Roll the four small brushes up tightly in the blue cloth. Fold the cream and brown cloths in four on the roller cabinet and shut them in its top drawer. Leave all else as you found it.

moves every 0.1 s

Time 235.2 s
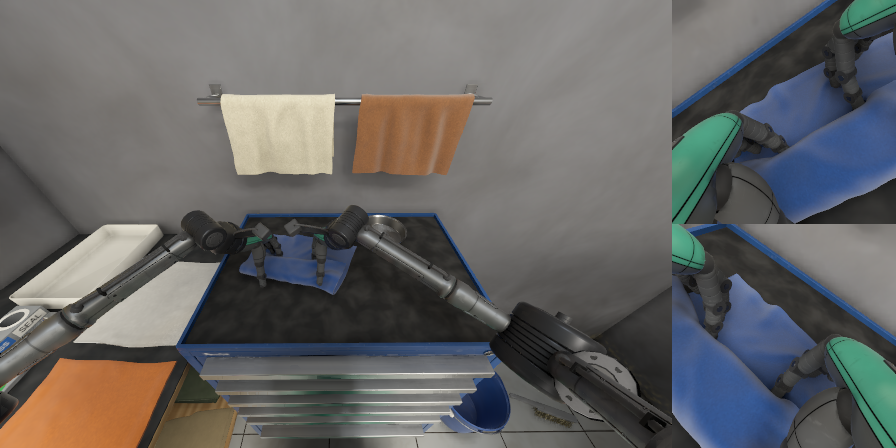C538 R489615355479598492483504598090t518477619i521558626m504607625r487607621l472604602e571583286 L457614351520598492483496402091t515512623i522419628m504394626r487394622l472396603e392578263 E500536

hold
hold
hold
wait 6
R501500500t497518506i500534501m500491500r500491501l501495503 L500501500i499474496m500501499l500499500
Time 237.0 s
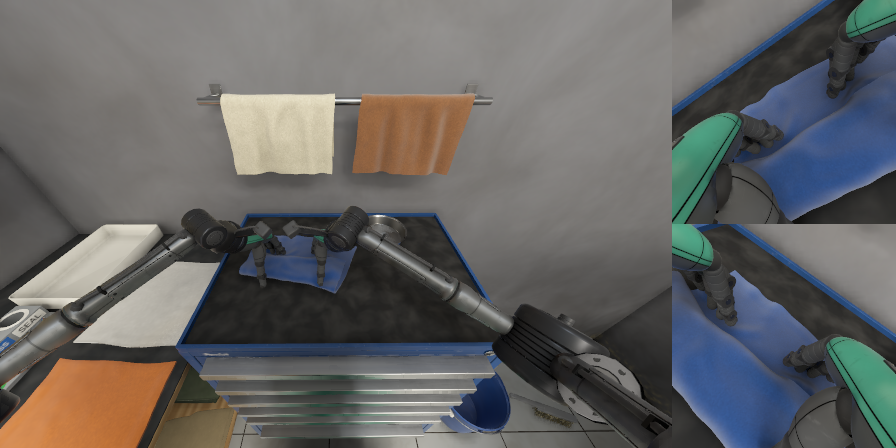C538 R489614352480598491483505598096t515489623i521603625m504606625r487606622l473603603e572584285 L457614350520597490483494402096t515512623i521395624m504394625r487394621l472396602e392578263 E500536

R500499495 L502499498
R500500495 L502499497
R501500495 L501500497
R500500495 L501500497
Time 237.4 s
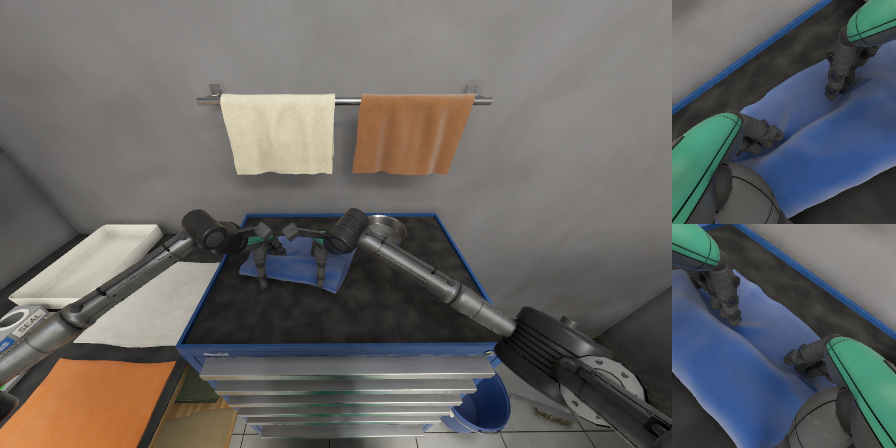C538 R489614350480598491483505598096t515489623i521605624m504606625r487606622l473603603e573584284 L458614349520597490483494402096t515512623i521395624m504394625r487394622l472396602e392578263 E500536

R500500495 L501500498
R500500495 L501500498
R500500495 L502500498
R500499495 L502500497
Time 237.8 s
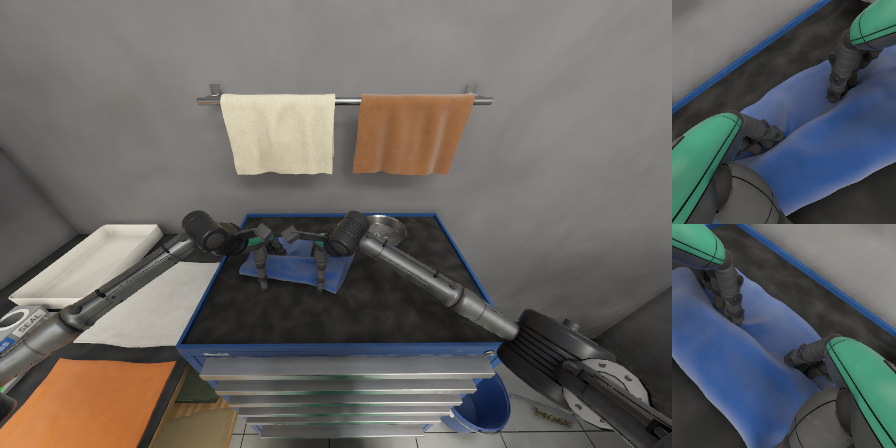C538 R489614348480598491483505598096t515489623i521605624m504606625r487606622l473603603e573585283 L459614348520597490483494402096t515512623i521395624m504394625r487394622l472396602e392578262 E500536

R500499495
R500500495 L501500498
R500500495 L501500498
R500501496 L501501498
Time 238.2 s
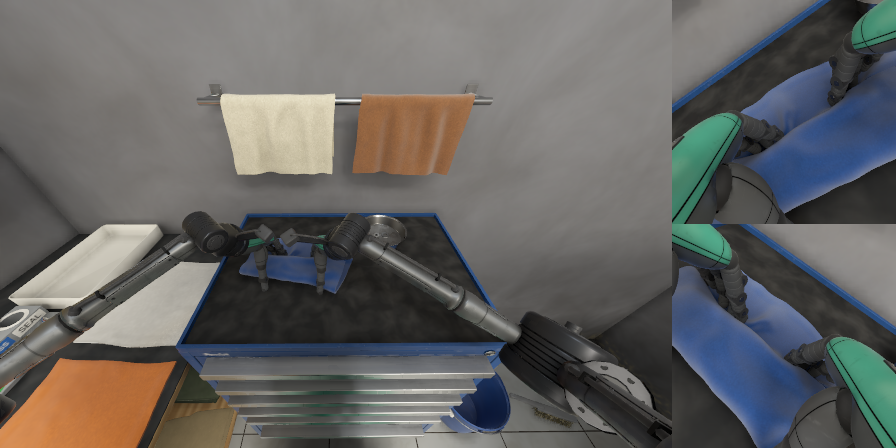C538 R489614346480598491484505598096t515489623i521605624m504606625r487606622l473603603e574585283 L459614347520597490483494402096t515512623i521395624m504394625r487394622l472396602e392578262 E500536

R500501497 L501502498
R500502498 L500502499
R500502499 L500502499499500499500
R500502499 L500502500m500501500
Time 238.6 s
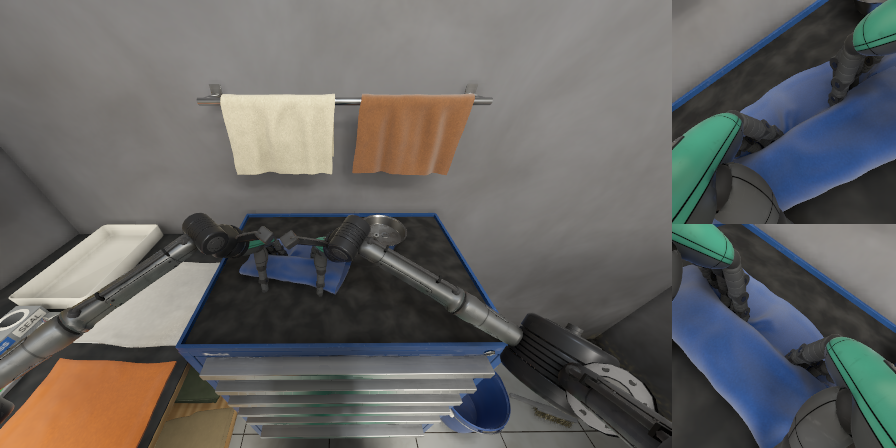C538 R489614345480598491483505598096t515489623i521605624m504606625r487606622l473603603e574586282 L459614347521597491483494402096t515512623i521395624m504394625r487393622l472396602e392578262 E500536

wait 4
Lr500500499
R500502500m500498500 L500502499
hold
L500502500
Rm500498501
R500502500 Lm500502500r501501501
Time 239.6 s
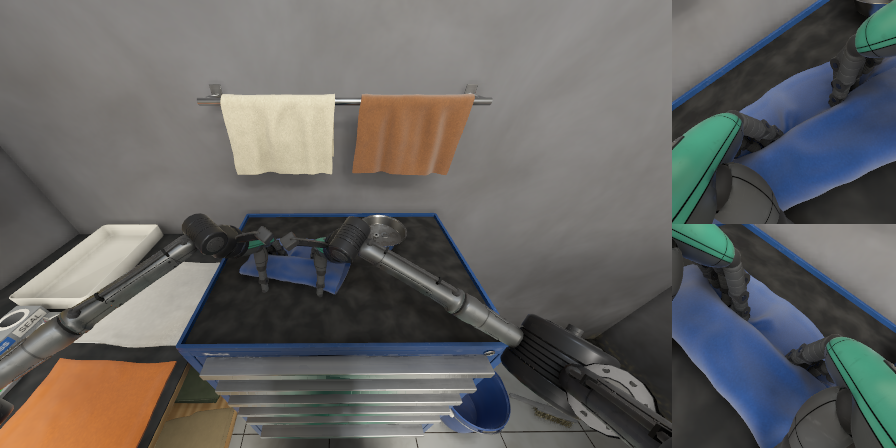C538 R489615345480598492483505599096t515488623i521605624m504606625r487607622l473603603e574586282 L459614347521597491483494402096t515512623i521395624m504394625r488393621l472396602e392579262 E500536

L501503500
Lm500502501
L500502499r500501501
Rm500497501r501499500 L500502499
hold
Lm499503501
Lr499501500
hold
Rr499500500 Lm500503501r499501500
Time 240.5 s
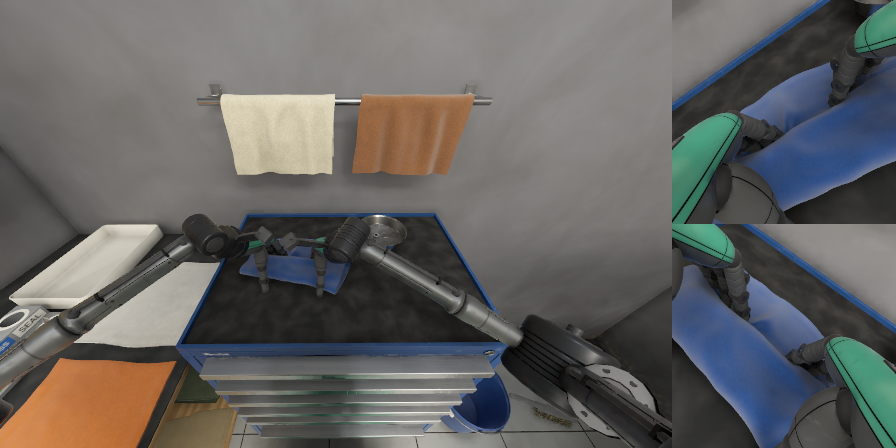C538 R489615345480598492483504599096t515488623i521605624m504606625r488606621l473603603e574586282 L459614347521597491483495402096t515512623i521395624m504394625r487394622l472396602e392579262 E500536

Ri501503499
Ri501493502
Ri503493502
Ri503493502
Ri502493502
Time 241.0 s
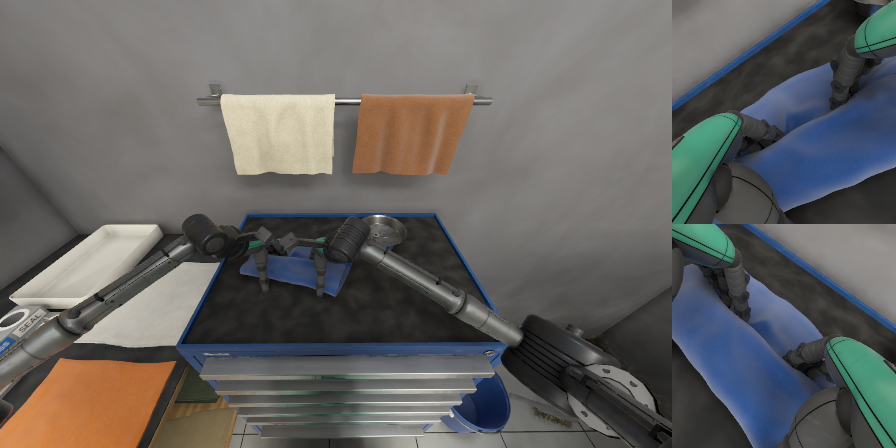C538 R489615345480598492483504599096t515489623i524599626m504606625r488606621l473603603e574586282 L459614347521597491483495402096t515512623i521395624m504394625r487394622l472396602e392579262 E500536

Ri501493502
Ri500493501
Ri500493501
Ri500493501
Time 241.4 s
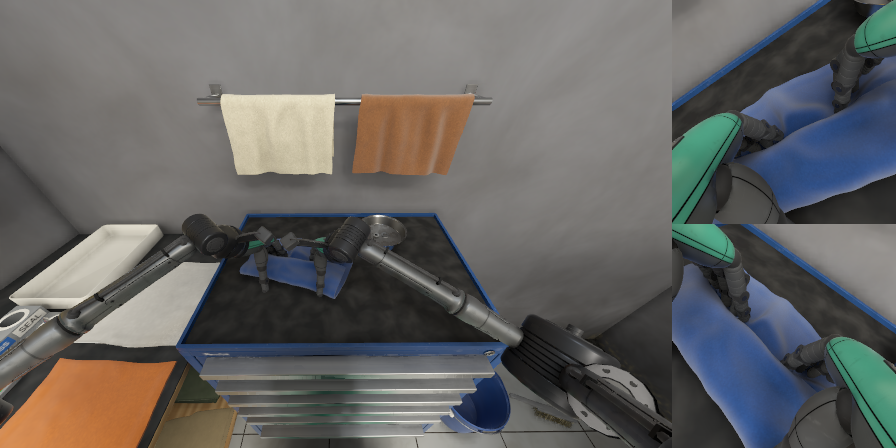C538 R489615345480598492483504599095t515489623i524592628m504605625r487606621l473603603e574586282 L459614347521597491483495402096t515512623i521395624m504394625r487394622l472396602e392579262 E500536

Ri500493501
Ri500493501
Ri499493501 Lm501503500
Ri499493501 Lr500501500
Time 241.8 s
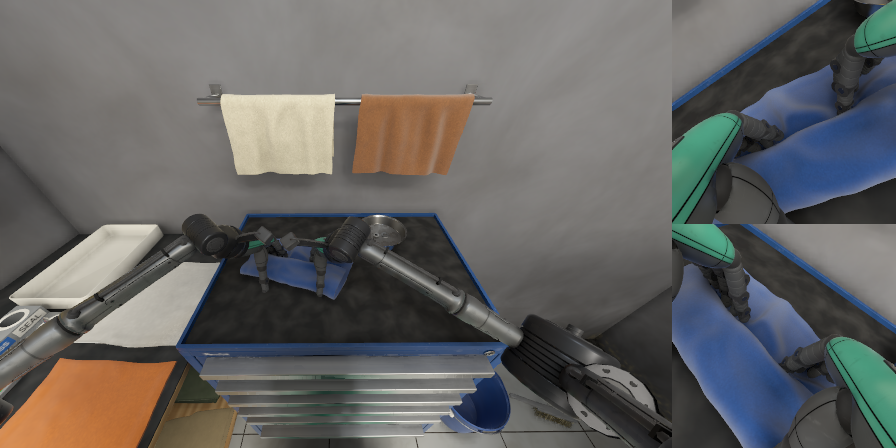C538 R489614345480598492483504599093t515488623i524588629m505604626r487606621l473603603e574586282 L459614347521597491483495402096t515512623i521395624m504394625r487394622l472396602e392579262 E500536

Ri499493501 Lm500503500
Ri500493501
hold
Ri500493500 Li500498499
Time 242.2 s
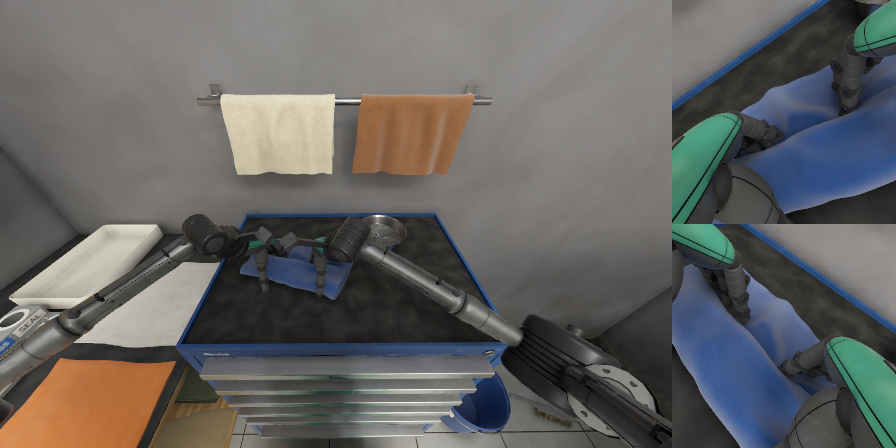C538 R489614345480598492483504599090t515488623i524585629m505603626r487606621l473603603e574586282 L459614347521597491483495402096t515512623i521395624m504395625r488394621l472396602e392579262 E500536

Ri500493500 Li501500500
Li502507502
Ri500493500 Li503507502
Li503507502
